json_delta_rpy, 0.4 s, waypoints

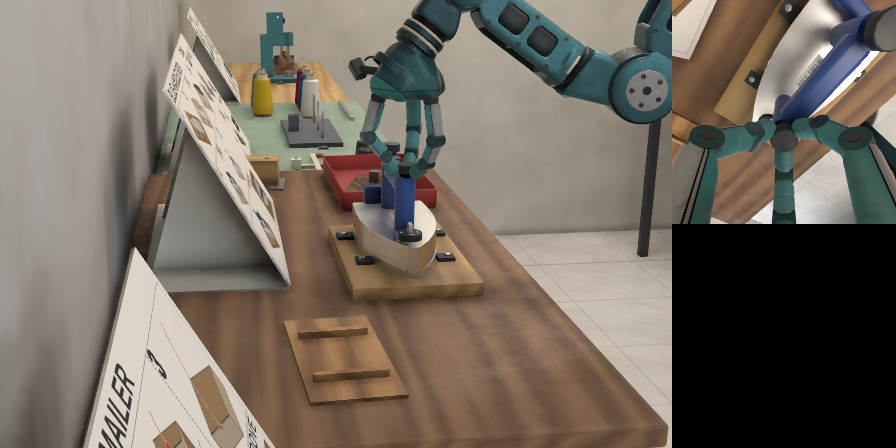R 511 44 148, 0 0 -100, -94 -34 0, 18, tips 0 -18 151, 15 9 151, -15 8 151. Base. Camera 492 1304 452, 9 -95 -29, -100 -9 0

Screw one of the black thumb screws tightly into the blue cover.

{"arm": {"position": {"x": 0.3, "y": -0.1, "z": 2.0}, "rotation": {"roll": -0.1, "pitch": -0.2, "yaw": -1.2}, "grip": 0.00, "thumb": {"thumb_x": 0.0, "thumb_y": 8.1, "thumb_z": -4.5}, "index": {"index_x": -11.5, "index_y": -6.5, "index_z": -7.0}, "middle": {"middle_x": 11.5, "middle_y": -6.5, "middle_z": -7.0}}, "base": {"forward": 0.2, "left": 0.0, "turn_left": 0.0}}
